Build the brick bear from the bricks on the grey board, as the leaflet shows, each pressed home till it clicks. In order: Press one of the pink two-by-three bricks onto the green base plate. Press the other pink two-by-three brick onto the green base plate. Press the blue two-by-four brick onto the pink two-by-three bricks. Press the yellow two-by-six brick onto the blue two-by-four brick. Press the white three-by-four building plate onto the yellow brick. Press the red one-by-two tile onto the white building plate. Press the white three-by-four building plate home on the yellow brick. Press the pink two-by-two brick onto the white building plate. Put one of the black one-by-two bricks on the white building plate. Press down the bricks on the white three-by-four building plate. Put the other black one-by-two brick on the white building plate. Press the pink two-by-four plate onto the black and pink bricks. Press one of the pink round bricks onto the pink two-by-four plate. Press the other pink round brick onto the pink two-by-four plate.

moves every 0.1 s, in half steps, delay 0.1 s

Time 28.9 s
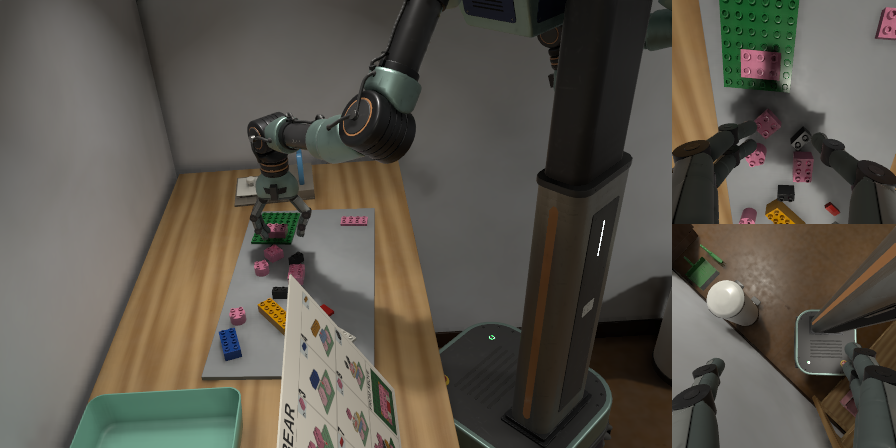C533 R633671606527594479431503428126t500425646i512574647m488574647e673598564 L457692533500600500600500493059t500539646i512462646m488462647e506604478

L530506415
L521508443500498500500
L513508466
L506504483498498500500
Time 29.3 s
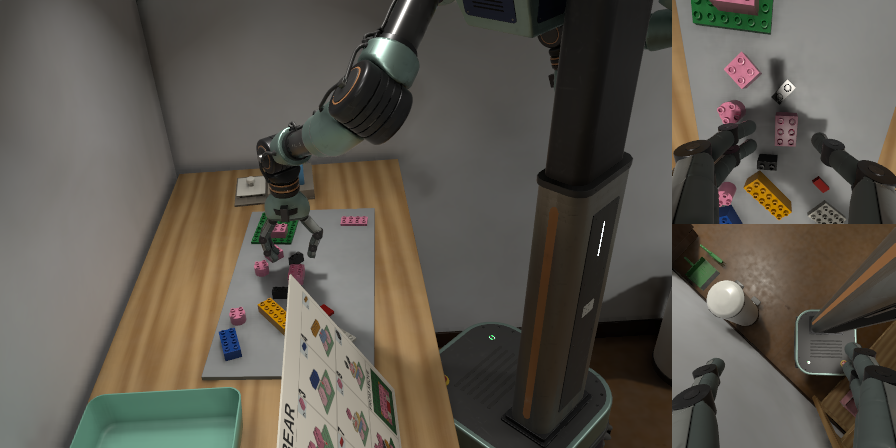C533 R633671606527594479431503428126t500425646i512574647m488574647e673598564 L462694519500600501600500494060t500539646i512462647m488462647e503591468

L501500494
hold
hold
hold
hold
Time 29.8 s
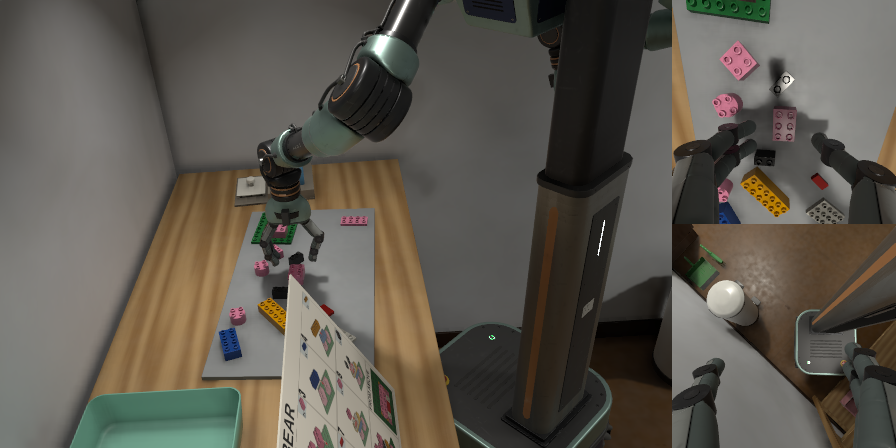C533 R633671606527594479431503428126t500425646i512574647m488574647e673598564 L462694518500600500600500495060t500539646i512462647m488462647e503591468

hold
L501500502
hold
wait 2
L502512500t500492500i500508500m500509500
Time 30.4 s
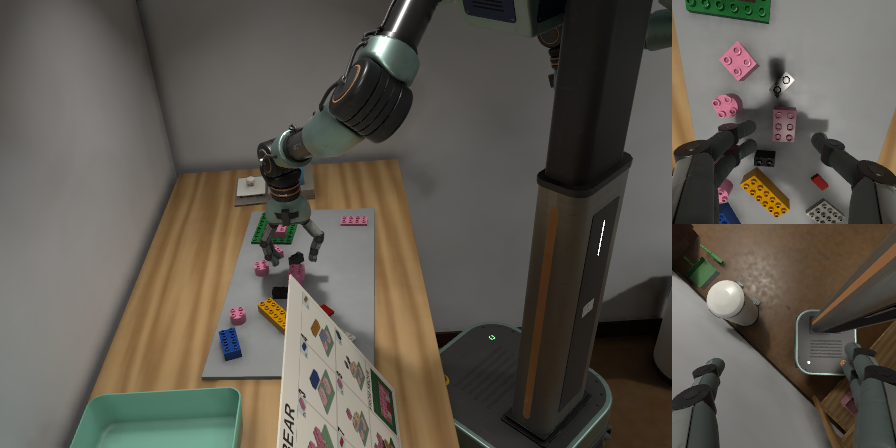C533 R633671606527594479431503428126t500425646i512574647m488574647e673598564 L462695519500600500600500495059t500539646i512462647m488462647e504591468

L504526501t500497500i500503500m500503500
L502534500t500488498i500509498m500509498
L500534502t500495500i500506500m500506500
L502526500t500495500i500505500m500505500
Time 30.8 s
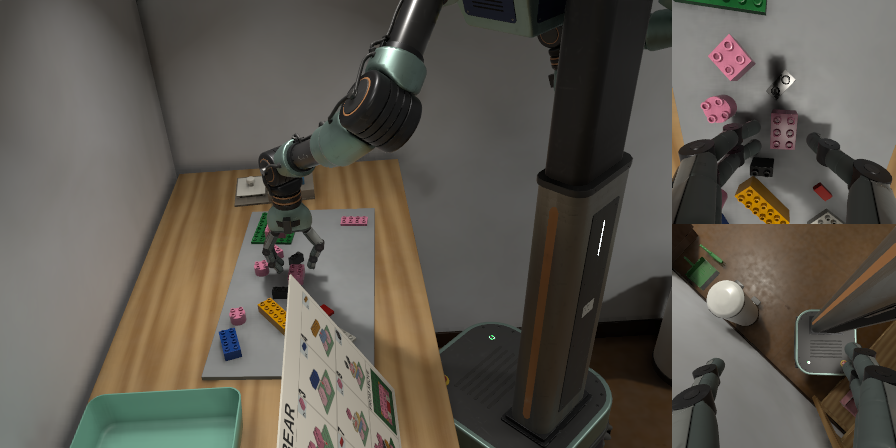C533 R633671606527594479431503428126t500425646i512574647m488574647e673598564 L462701519500600500600500495042t500530645i512470646m488470646e508598471

L504518501t500497500i500503500m500503500
L501508502t500486497i500510498m500510498
L500502502t500500501i500501500m500501500
Lt500503501m500498501
